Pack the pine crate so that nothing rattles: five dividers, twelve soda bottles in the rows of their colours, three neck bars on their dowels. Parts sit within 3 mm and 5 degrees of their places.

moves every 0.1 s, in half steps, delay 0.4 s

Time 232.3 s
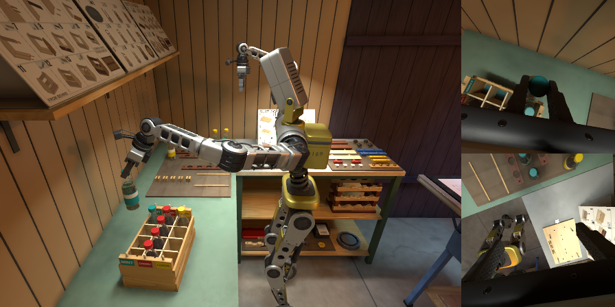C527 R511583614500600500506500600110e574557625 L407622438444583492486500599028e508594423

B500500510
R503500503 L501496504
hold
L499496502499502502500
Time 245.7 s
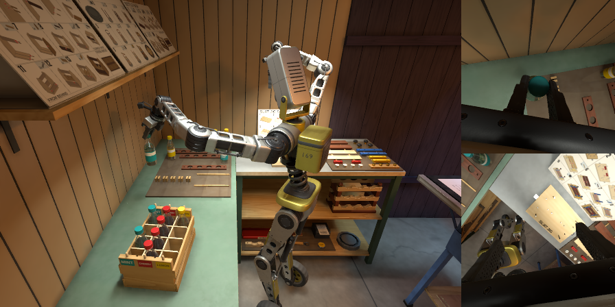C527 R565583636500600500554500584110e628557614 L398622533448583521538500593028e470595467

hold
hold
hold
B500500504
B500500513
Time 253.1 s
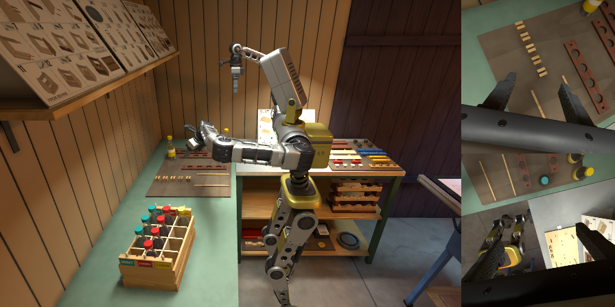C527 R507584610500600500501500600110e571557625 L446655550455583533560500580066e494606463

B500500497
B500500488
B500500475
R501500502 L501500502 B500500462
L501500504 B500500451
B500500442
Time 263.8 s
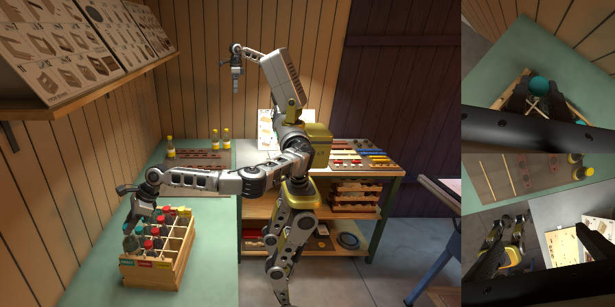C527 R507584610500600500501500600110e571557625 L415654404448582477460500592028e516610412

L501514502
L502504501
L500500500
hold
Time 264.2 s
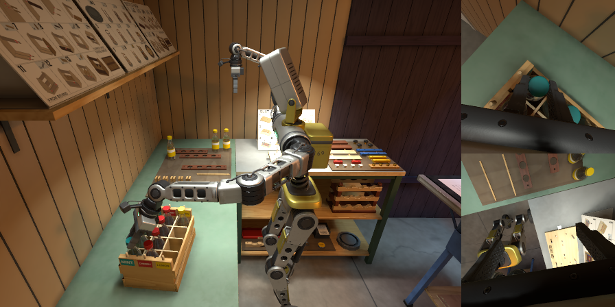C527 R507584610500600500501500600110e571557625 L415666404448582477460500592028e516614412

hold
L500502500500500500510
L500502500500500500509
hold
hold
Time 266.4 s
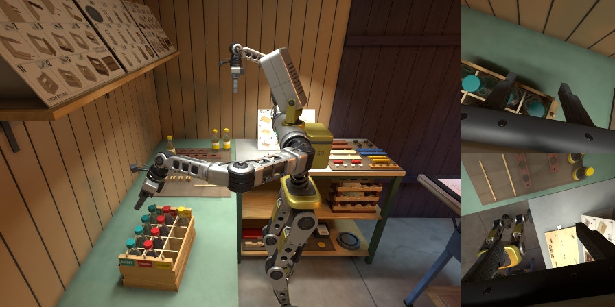C527 R507584610500600500501500600110e571557625 L410655452444583497494500600066e506609424

hold
hold
hold
hold
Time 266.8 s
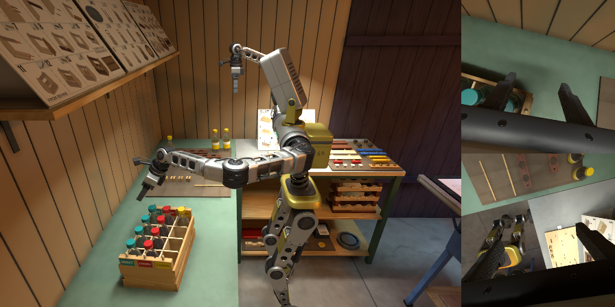C527 R507584610500600500501500600110e571557625 L409655462444583501501500600066e504609427

hold
L498502499
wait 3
B500500498
B500500492
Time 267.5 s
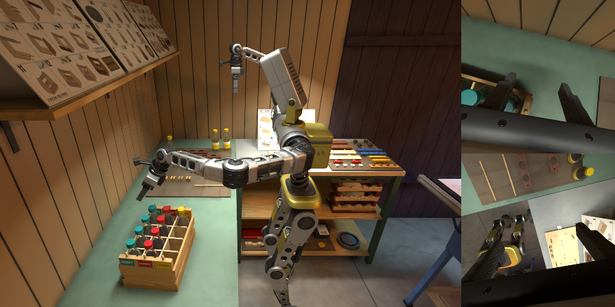C527 R507584610500600500501500600110e571557625 L409655462444583501501500600066e504610427

B500500485
B500500477
B500500469
R501500502 L499500502 B500500461
B500500454
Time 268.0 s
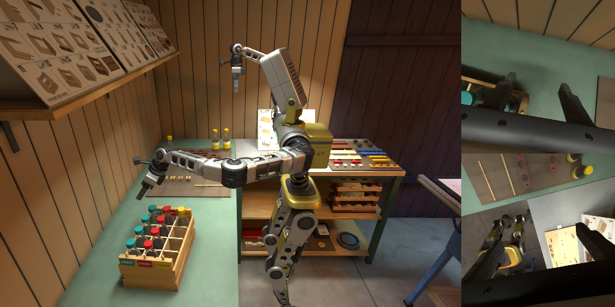C527 R510584613500600500504500600110e574557625 L407655467444583503505499600066e502610429

L501498502 B500500448
L501498502 B500500442
L499500502 B500500436
R502500501 B500500432
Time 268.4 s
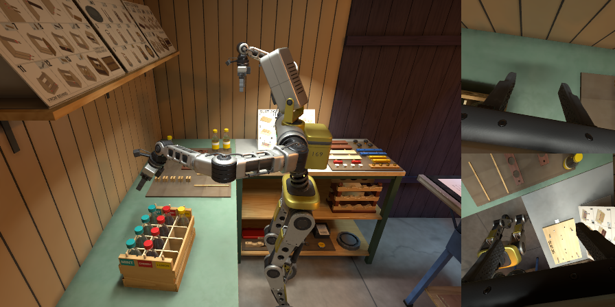C527 R520584620500600500515500599110e586558626 L402655486444583509515499599066e492610439

B500500428
B500500425
B500500422
B500500420
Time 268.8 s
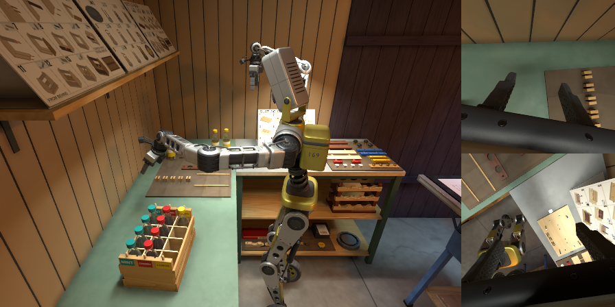C527 R541584630500600500534500594110e606558623 L399655522447583520534500594066e477610458

B500500419
L502498501 B500500420
B500500421
L500500500 B500500422
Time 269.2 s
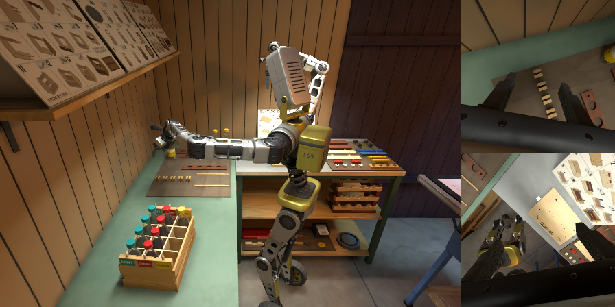C527 R568584637500600500555500583110e630558614 L405655566453583532556500583066e466610485

B500500423
B500500427
B500500431
B500500436
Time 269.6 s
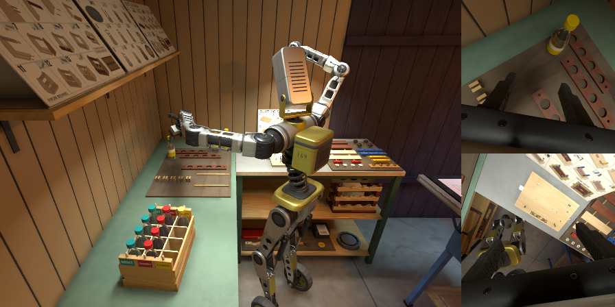C527 R597584636500600500574500567110e651558599 L421655608463583542574500567066e460610515

B500500441
B500500446
R498500499 L498500499 B500500452
B500500460
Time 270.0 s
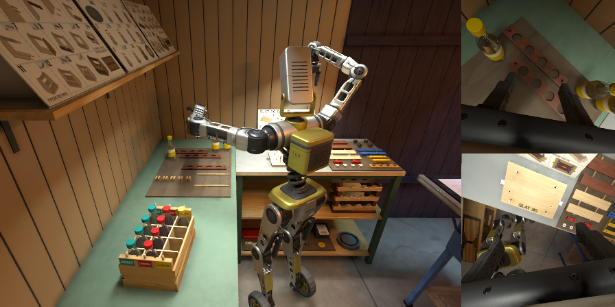C527 R624584629500600500588500548110e667558582 L447655643474583550588500547066e462610541

L499500498 B500500467
L499500498 B500500475
B500500483
R498500501 L496500499 B500500490
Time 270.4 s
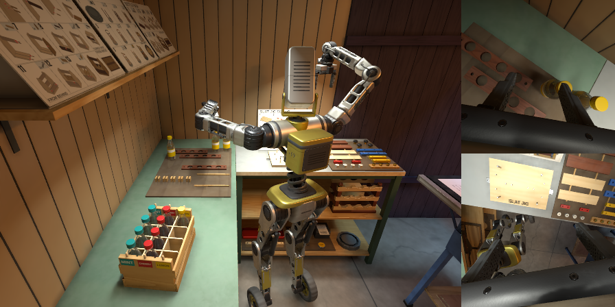C527 R637584623500600500593500536110e675558568 L463655659480583553593500536066e466610558

hold
hold
hold
hold
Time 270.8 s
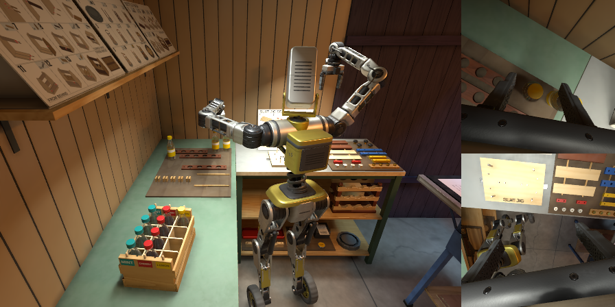C527 R643584619500600500595500530110e677558563 L471655666483583554595500530066e468610565

L502516494500500500482
L503534490
L500546492
L499546496499500502500
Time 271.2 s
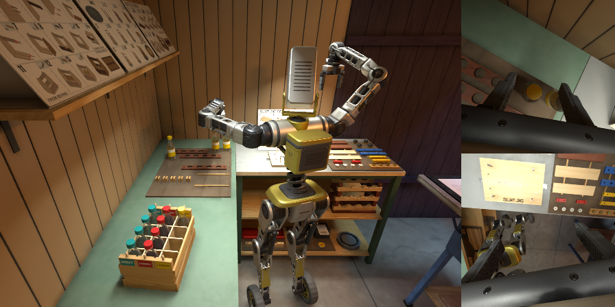C527 R643584619500600500595500530110e677558563 L471655665483583554595500530066e468610565

L502540499
L502528501
L500514500
L500504500
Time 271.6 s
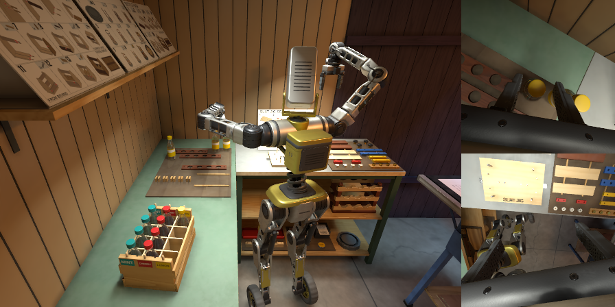C527 R643584619500600500595500530110e677558563 L471664664483583554595500530048e467613564

hold
hold
L500500500500500500460
L500500500500500500460
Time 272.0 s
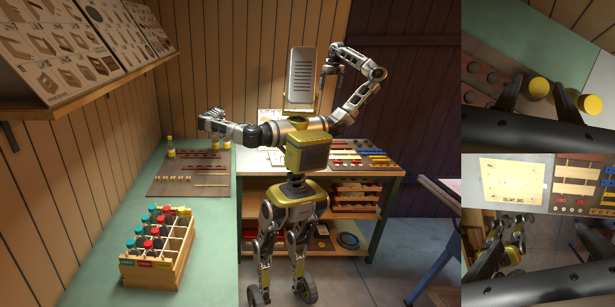C527 R643584619500600500595500530110e677558563 L471668664483583554595500530048e467615564

L500500500500500500467
hold
L500486500
L500460500
L500428500
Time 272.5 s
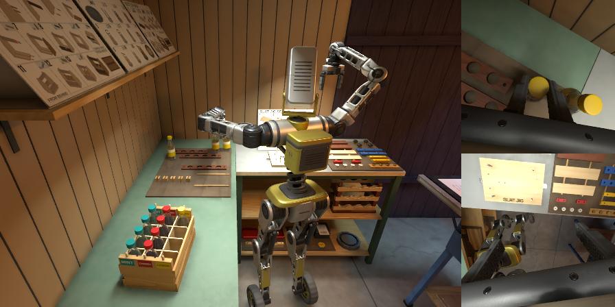C527 R643584619500600500595500530110e677558563 L472668664483583554595501530028e467615564

L499406496
L498394491
L494392486502498501500
L489394474502494501500
L482400460501492498500
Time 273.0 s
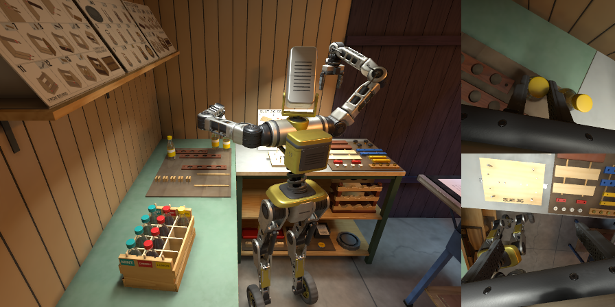C527 R643584619500600500595500530110e677558563 L471658664483583553595501530028e467610563

L476416445501490498500e479460457
L470436429502488501500
L470460429502488501500
L475482441500490500500
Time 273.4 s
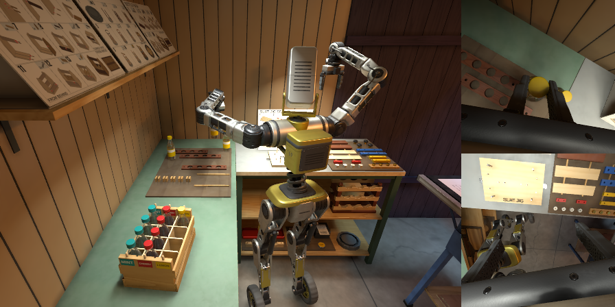C527 R643584619500600500595500530110e677558563 L469632658481583553594500533028e465600559

L484496462500494500500
L494498486500496500500
hold
hold
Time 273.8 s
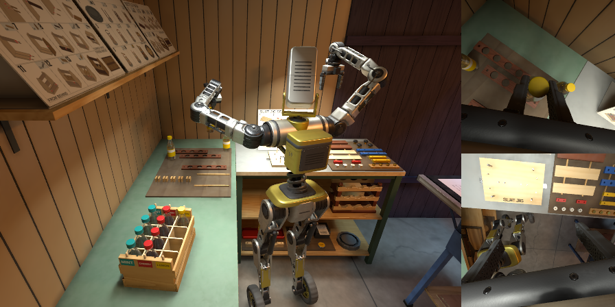C527 R643584619500600500595500530110e677558563 L463622644477582552591500541028e459596547

hold
B500500502
B500500507
B500500513
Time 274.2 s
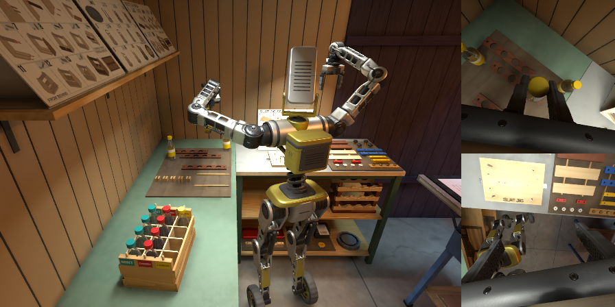C527 R643584619500600500595500530110e677558563 L462622641476583551590500543028e458597546

B500500520
L499498498 B500500528
R498500499 B500500535
L499498498 B500500541
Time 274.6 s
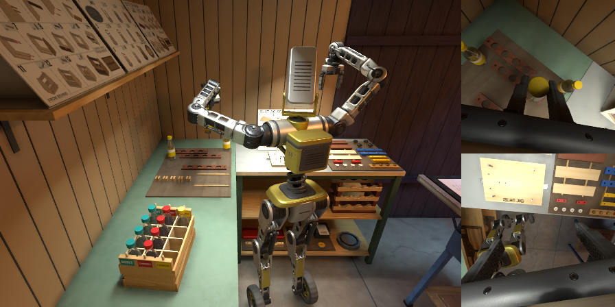C527 R642584620500600500595500532110e676558565 L460622640475583551590500544028e458597543

B500500547
R500500500 B500500553
B500500558
L501498498 B500500562
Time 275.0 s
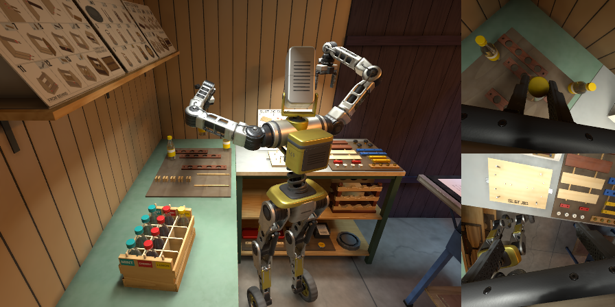C527 R630584626500600500591500542110e671557574 L448622625470583548584500554028e456597530

B500500567
B500500571
L501496498 B500500574
R500500500 B500500577
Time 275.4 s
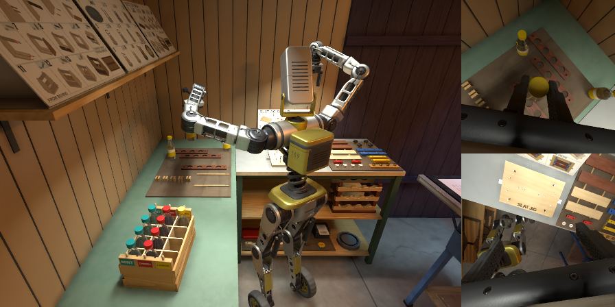C527 R613584633500600500583500555110e660557590 L433622604463583542575500566028e456597508

B500500579
L500498500 B500500581
B500500582
B500500582
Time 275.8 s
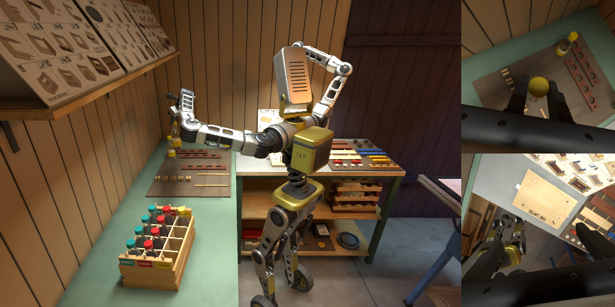C527 R587584637500600500569500572110e642557606 L419622569454583533559500581028e463597479

B500500581
B500500580
B500500579
B500500577
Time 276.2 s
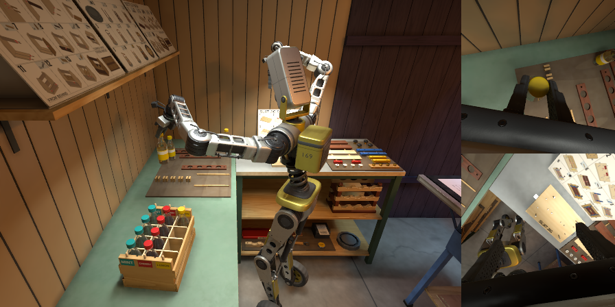C527 R558584635500600500549500587110e619557618 L412622526448583521536500593028e477597451

B500500574
B500500571
B500500567
B500500562
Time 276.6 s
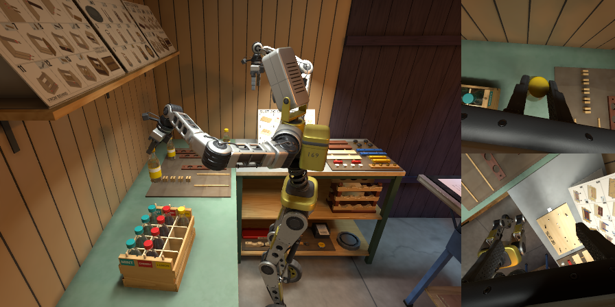C527 R530584626500600500525500597110e594557625 L415622484444583507512500599028e497597428

B500500557
B500500552
L501498502 B500500547
B500500541
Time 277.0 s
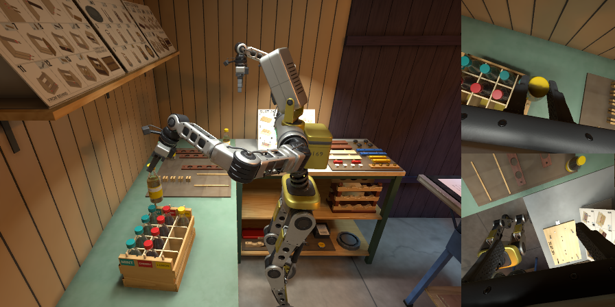C527 R509584612500600500504500600110e572557625 L427622449444583495491500600028e518597412

L499498502 B500500534
R501500502 B500500527
B500500520
B500500513
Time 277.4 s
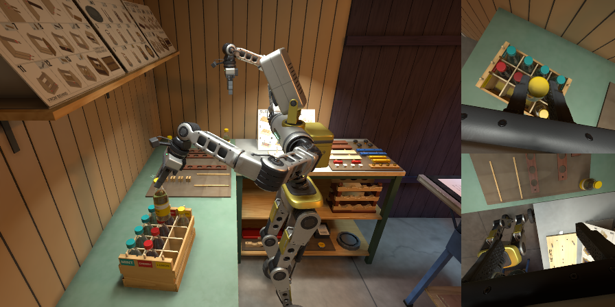C527 R496584600500600500488500599110e556557622 L440622426445583486475500597028e535597404

R501500502 L499496504 B500500507
hold
R502500501
hold
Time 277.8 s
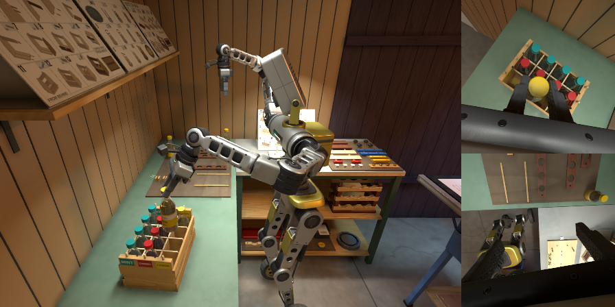C527 R490584593500600500481500598110e550557621 L448623416447583482468500595028e543597401

hold
hold
hold
L496522505
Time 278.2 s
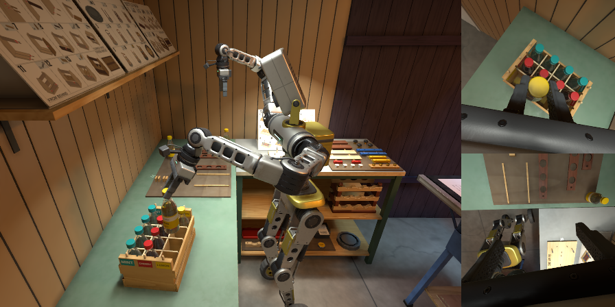C527 R490584593500600500480500598110e550558621 L448622415447583482467500594028e543597401

L493548510
L496568507
L499572502
L502566501
L501554502
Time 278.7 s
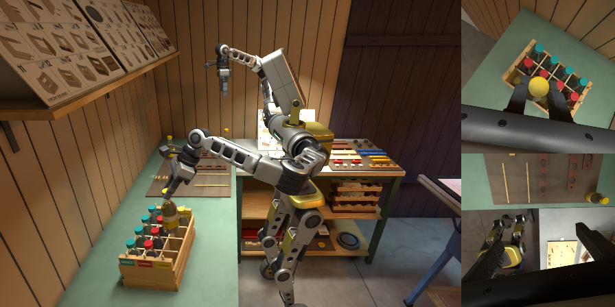C527 R490584593500600500480500598110e550558621 L448626416447582482467500594028e542599401

L501554502
L502562501
L502574501
L500578500e498520499
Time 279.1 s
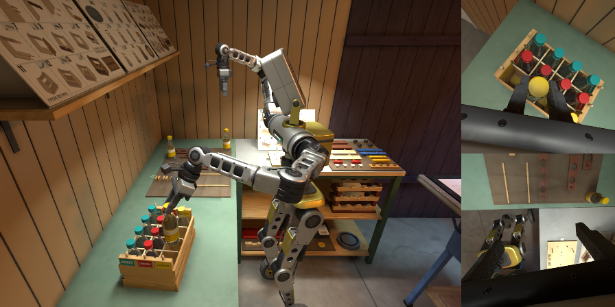C527 R490584593500600500480500598110e550557621 L447641417446582482467500594028e543604400

L500566500
L502546501
L501528502
L501516502
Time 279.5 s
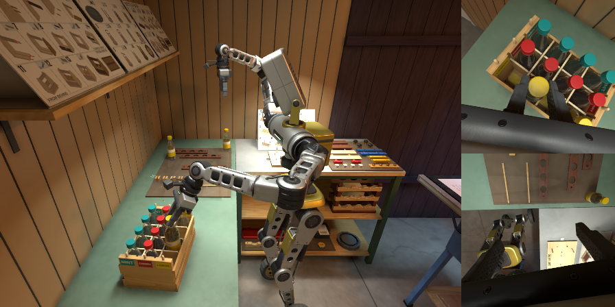C527 R490584593500600500480500598110e550558621 L447657417447582482467500594028e543610399

hold
hold
L500500500500500500510
L500500500500500500509
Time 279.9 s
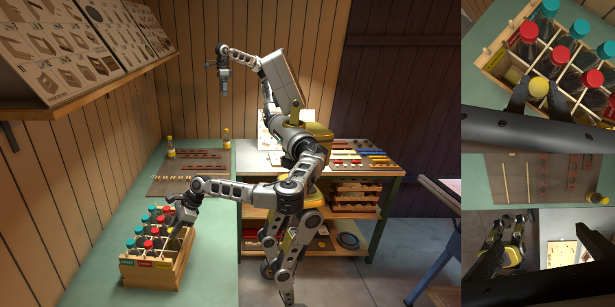C527 R490584593500600500480500598110e550558621 L447667417447583482467500594028e543613399

hold
hold
L502498499
L502480499
